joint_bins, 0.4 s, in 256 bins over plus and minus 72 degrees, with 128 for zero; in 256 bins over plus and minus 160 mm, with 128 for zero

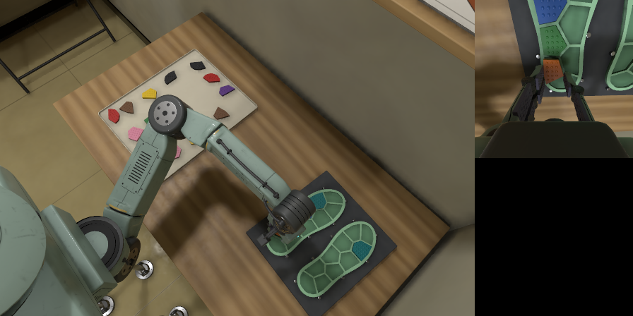R joints -28 110 82 113 -111 -89 -80, 596 -230 55, 0 0 -100, -11 -99 0, 35. Torso joints 569. Base. Camera 393 -278 962, 27 30 -91, 75 -66 0

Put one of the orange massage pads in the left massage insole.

128 128 129 128 129 128 128 54 128 128 128 128
